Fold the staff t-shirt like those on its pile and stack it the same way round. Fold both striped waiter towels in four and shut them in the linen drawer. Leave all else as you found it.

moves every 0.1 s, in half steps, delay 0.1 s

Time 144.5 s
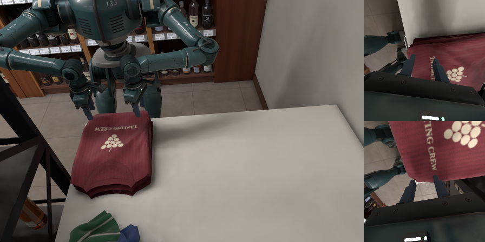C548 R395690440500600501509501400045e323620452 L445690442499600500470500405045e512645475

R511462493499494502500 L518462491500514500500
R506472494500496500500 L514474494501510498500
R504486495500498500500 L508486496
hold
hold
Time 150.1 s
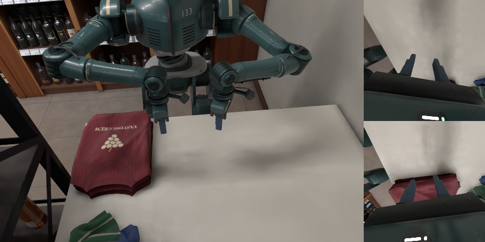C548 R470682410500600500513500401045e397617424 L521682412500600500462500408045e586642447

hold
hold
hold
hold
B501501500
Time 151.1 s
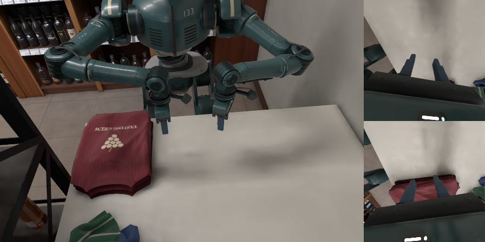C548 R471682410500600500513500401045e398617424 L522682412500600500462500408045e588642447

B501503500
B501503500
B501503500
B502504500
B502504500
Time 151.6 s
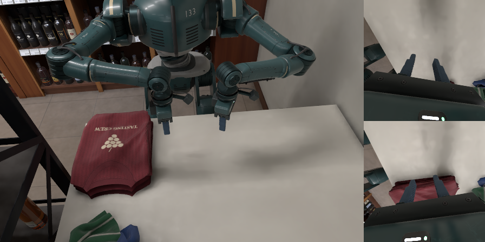C548 R473682409500600500513500401045e400617423 L524682411500600500462500408045e589642446

B502504500
B502504500
B502504500
B502505500
B502505500
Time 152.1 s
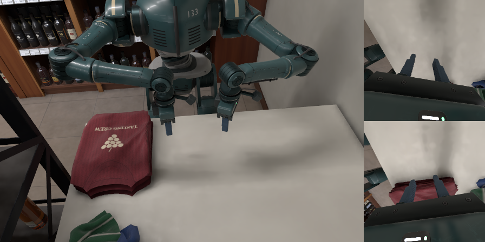C548 R475682408500600500513500401045e403617422 L526682410500600500462500408045e592642445

B502505500
B502505500
B498494500
B495487501
B495489500
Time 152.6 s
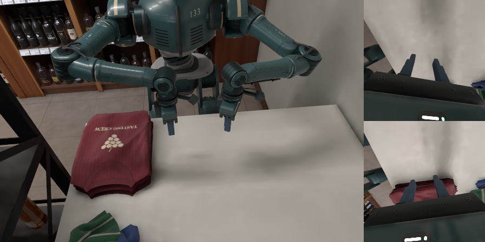C548 R475682409499600500513500401045e402617422 L526682411500600500462500408045e591642446

hold
hold
hold
hold
hold
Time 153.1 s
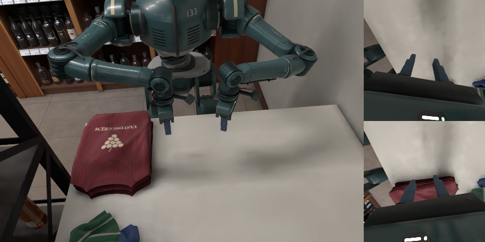C548 R473682409500600500513500401045e400617423 L524682411500600500462500408045e590642446

hold
hold
hold
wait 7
B499498500
B498496500
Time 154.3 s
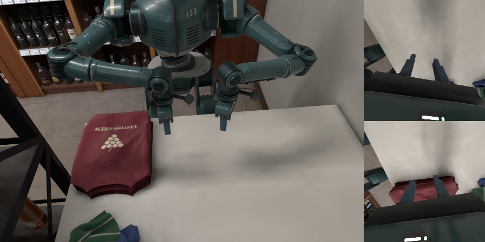C548 R473682409500600500513500401045e400617423 L524682411500600500462500408045e589642446

B498495500
B498496500
R500504500 L500504500 B501502500
R500514500e500514500 L500514500e500514500
R503532499e500530500 L503532499e500532500
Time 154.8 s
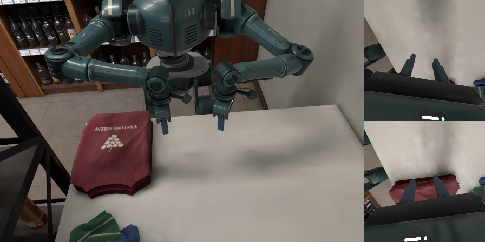C548 R472683410500600500513500401045e399618423 L523683412500600500462500408045e589643446

R500546500e500544500 L500546500e500544500
R497548501e500548500 L497548501e500546500
R500548500e500548500 L500548500e500546500
R501540498e500542500 L503540499e500544500
R500526500e500530500 L500526500e500532500
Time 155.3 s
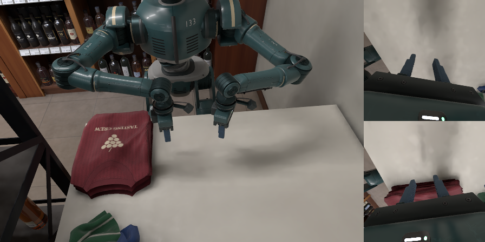C548 R472696409500600500513500401045e400630423 L524696412500600500462500408045e589655446

hold
hold
hold
hold
hold
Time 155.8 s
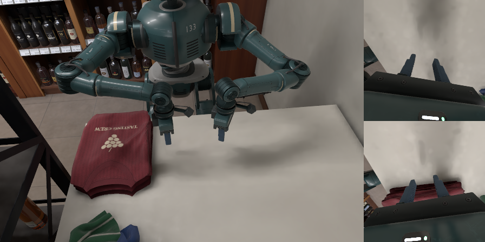C548 R472697409500600500513500401045e400632423 L523697412500600500462500408045e589657446

R486494498500502500500
R468488494500504500500
R450480493500506500500
R436474490500508500500
R430474488500510500500
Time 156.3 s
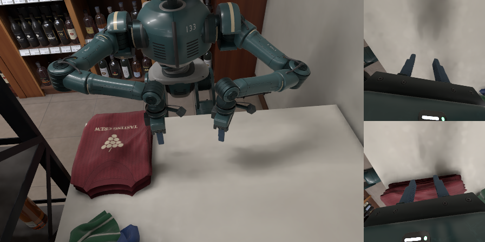C548 R462693408500600500508500400045e390630427 L523697412500600500462500408045e589657446

R428480490500508500500
R427492492
R425500491
R425504491500500500500
R425506491
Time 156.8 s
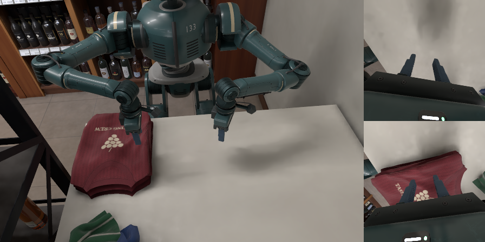C548 R440691405500600500505500400045e375631438 L523697412500600500462500408045e589657446

R425506491
R425506491
R425508491e464502541
R430516490
R450536493
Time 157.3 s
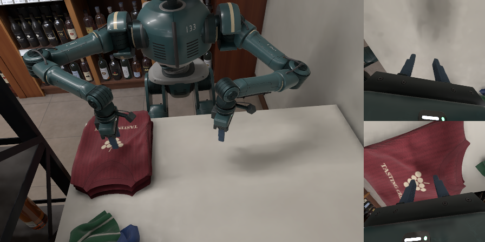C548 R422693403500600500505500400045e363632449 L524697412500600500462500408045e589657446

R471556497
R486556498500500500500
R492542499
R496522501
hold
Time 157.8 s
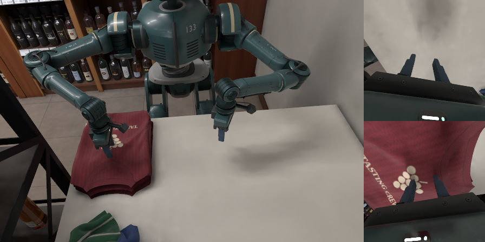C548 R417705403500600500505500400045e361637451 L523697412500600500462500408045e589657446

hold
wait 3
R503508499
R503522499
R500526500
R500518500
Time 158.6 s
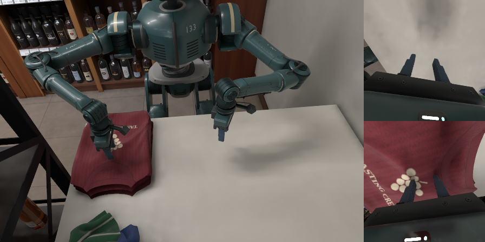C548 R417708402500600500505500400045e362638451 L523697412500600500462500408045e589657446

R502510501
hold
hold
R500506500
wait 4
R500488500501500498492
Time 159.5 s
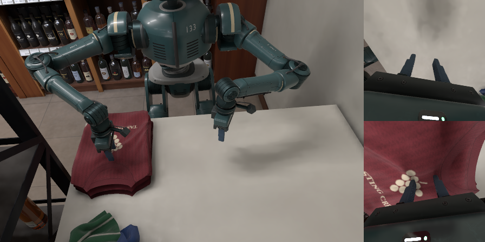C548 R417709402500600500505500400045e362638450 L524697412500600500462500408045e589657446

R501470498
R499448496500500500492
R499434489502500501492
R499446462
R501472437
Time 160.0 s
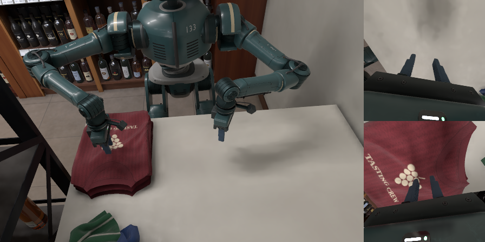C548 R417697399500600501504501400029e363635449 L524697412500600500462500408045e589657446

R501490425
R501496423
R502498421498500499500e543494457
R502500421
R500500420
